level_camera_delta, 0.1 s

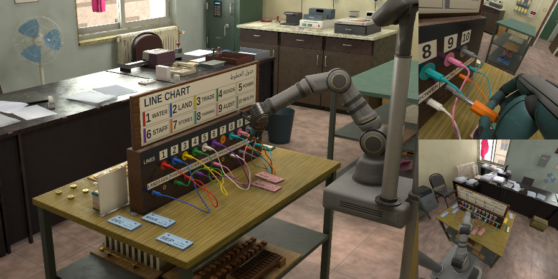R 172 759 2218, -37 88 28, 60 0 80, 2, tips 14 29 89, 15 49 91, 5 37 53. Base. Camera 942, 0 32 95, 100 1 0

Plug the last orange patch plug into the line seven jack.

R453519516498497498498t504523484i506477480m500500500 B500500500
